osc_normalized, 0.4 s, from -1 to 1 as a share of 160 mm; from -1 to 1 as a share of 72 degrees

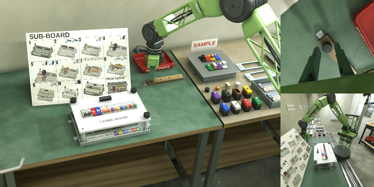R 935 -181 32, 0 0 -100, 48 -88 0, 33. Base. Camera 176 1213 1165, 40 -68 -61, -84 -54 5

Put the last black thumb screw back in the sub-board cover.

[-0.003, 0.000, -0.087, -0.005, -0.004, 0.001, 0.36, 0.000, 0.000, 0.000]
